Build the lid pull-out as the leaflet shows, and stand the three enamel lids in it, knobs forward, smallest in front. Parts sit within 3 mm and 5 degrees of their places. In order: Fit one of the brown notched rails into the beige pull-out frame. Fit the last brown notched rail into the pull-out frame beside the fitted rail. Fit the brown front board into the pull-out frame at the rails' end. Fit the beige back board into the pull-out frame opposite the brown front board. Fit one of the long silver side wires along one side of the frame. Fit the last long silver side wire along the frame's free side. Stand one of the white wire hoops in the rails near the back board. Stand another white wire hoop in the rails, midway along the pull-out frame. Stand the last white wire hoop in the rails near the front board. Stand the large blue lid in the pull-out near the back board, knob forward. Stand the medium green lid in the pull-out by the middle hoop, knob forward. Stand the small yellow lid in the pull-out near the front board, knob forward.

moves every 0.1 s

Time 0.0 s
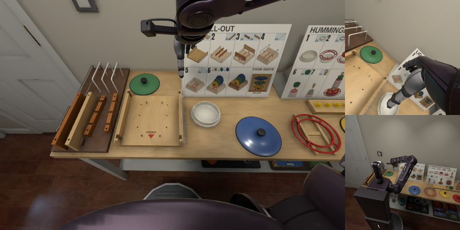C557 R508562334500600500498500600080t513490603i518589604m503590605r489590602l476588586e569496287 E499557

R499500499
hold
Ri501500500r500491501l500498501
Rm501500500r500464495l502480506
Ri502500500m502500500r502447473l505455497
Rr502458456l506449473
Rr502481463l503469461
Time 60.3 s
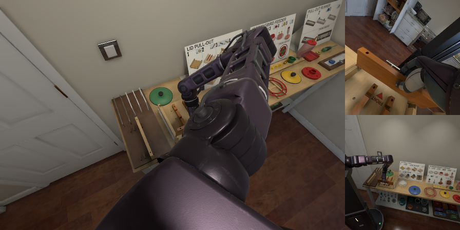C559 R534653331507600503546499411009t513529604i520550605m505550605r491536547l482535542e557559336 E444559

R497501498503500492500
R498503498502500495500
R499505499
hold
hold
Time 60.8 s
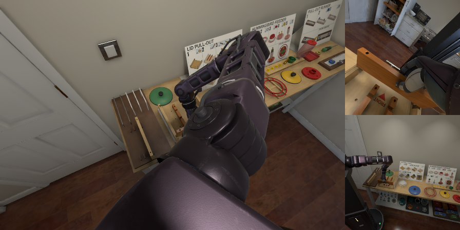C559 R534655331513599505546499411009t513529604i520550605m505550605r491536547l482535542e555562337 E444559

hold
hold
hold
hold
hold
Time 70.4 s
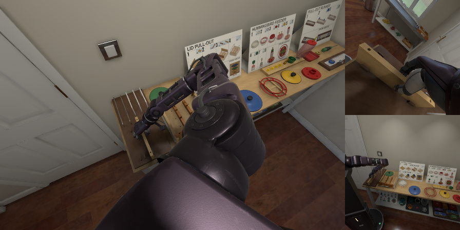C559 R466668318500600500411500455025t513520605i520558606m505558605r492534555l482533550e533580339 E444559

hold
hold
Rt500506500i500494500m500495500
hold
Rt500506500i500494500m500494500
Rt500506500i500494500m500494500
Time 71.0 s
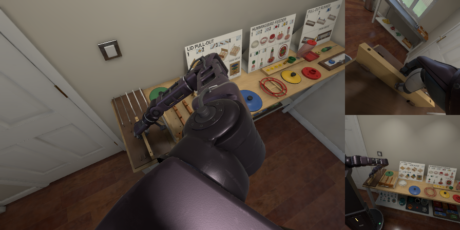C559 R466668318500600500411500455014t513526605i520552606m505553606r492534555l482533550e534580339 E444559

Rt500505500i500494500m500494500
Rt500501499i500499499m500494499
Rt500509497i499495498m500497498
Rt501517494i498492497m500495497r500500498l501500498
Rt502523491i498490496m500493495
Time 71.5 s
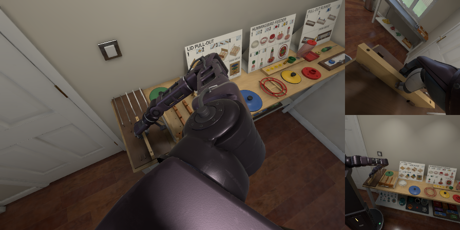C559 R466668318500600500411500455010t513527605i520549606m505550605r492534555l482533550e534580339 E444559

Rt502521492m499492496r500500497
Ri498489496m499491496l501500498
Rr500500498
Rr500500498l500500498
hold
Rr500500498l500500498
R500495498
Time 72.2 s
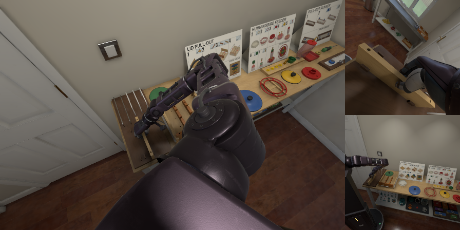C559 R466668318500600500411500455009t512528604i519550606m505550605r492534551l482533546e534580339 E444559

R499474498r500500498l500501498
R500452500
R503442504500503499500
R508446509500507498500r500501499l500501499
R515460520500516496500
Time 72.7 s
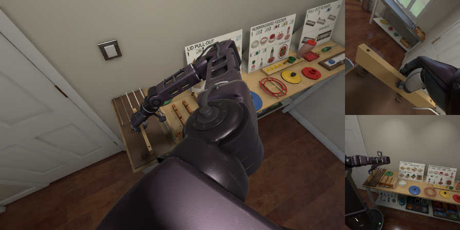C559 R467647320501600500409501459009t512528604i519549606m505550605r492534548l482534544e542569341 E444559

R522476530500524493500
R526486537500529492500
R528489540500530492500r500501499l500501500
R528490540501530491500
R528491540501530492500
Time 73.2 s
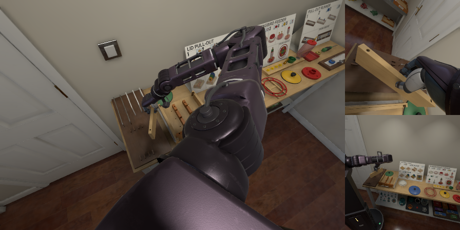C559 R480639339514599497401514506009t512528604i519549606m505550605r492535547l482535543e554558338 E444559

R529495540502531495500
R530500540503530499500
R530506540504530502500
R530511540505530504500
R530514540506531506500
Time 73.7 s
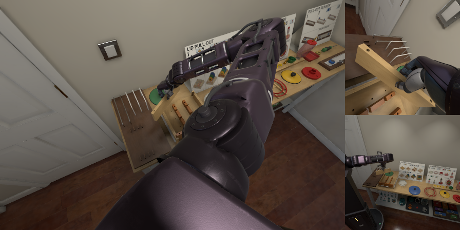C559 R495640360512599494419514556009t512528604i519549606m505550605r492535547l482535543e561553335 E444559

R531514539506531506500
R530515539506530506500
R527516535506528506500
R518521523504519504500
R508524510502508501500
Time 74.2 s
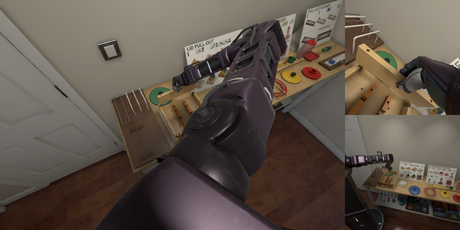C559 R509649379500600499454501589009t512528604i519550606m505550605r492535547l482535543e560555335 E444559

R501517502
R499506499
hold
hold
hold
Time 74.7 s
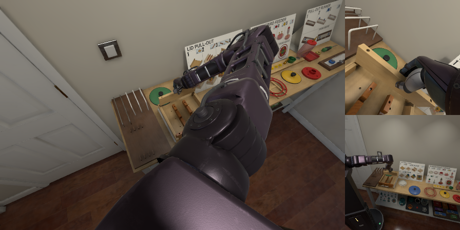C559 R510653379500600500455500589009t512528604i519549606m505550605r492535547l482535543e558558336 E444559

hold
hold
R499504502494501498500
R498507505489502497500
R496507506488502496500
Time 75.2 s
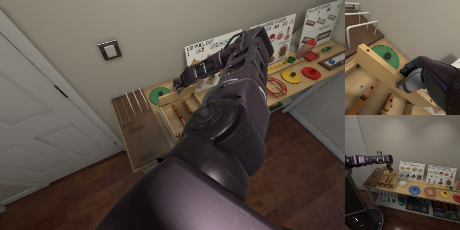C559 R509655381503599490456510589009t512528604i519549606m505550605r492535547l482535543e556560337 E444559

R496503504491500496500
R497501501495500498500
R499499499498500499500
hold
hold
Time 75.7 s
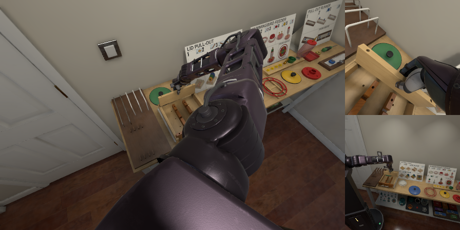C559 R509656381506598483457518589009t512528604i519549606m505550605r492535547l482535543e553561338 E444559

Rt504520493r499501500
R499499499
hold
hold
hold
R499500498
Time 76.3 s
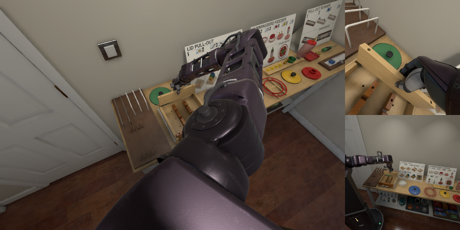C559 R509656381506598483457518589009t513528605i520550606m505550605r491536547l481535543e553561338 E444559

R499502498
R499503499
R499503499
R499502500e494500503
R498500501t502519493e494500503
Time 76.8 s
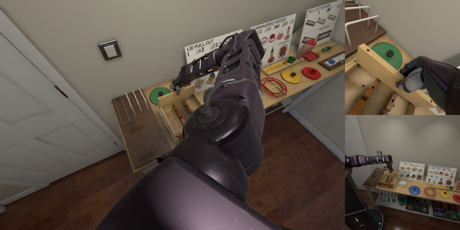C559 R508658382506598483457518589009t513528605i520550606m505550605r491536547l481535543e552562339 E444559

R497499502
R500501500502500500500
R502502497505500502500
R502502495507500503500
R502503494507500504500
